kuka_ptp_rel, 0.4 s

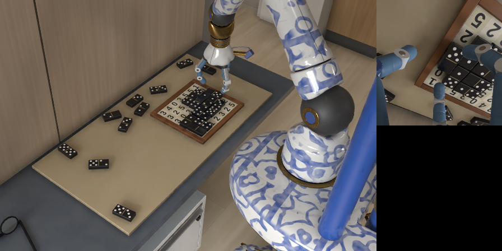R joints 18 41 -12 105 8 33 -123, 472 -228 65, 0 -7 -100, 0 100 -7, 68, tips 0 -42 147, 37 21 147, -36 21 146. Torso joints 527. Base. Camera -147 835 995, 41 -61 -68, -80 -60 5

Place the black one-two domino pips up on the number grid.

PTP_REL {A1 -10.73, A2 3.88, A3 -4.06, A4 -8.74, A5 5.48, A6 7.89, A7 23.82}
GRIP(48.1)
SET_thumb({thumb_x 0.0, thumb_y 6.2, thumb_z -0.9})
SET_index({index_x -6.2, index_y -4.0, index_z -0.9})
SET_middle({middle_x 5.2, middle_y -2.8, middle_z -0.9})
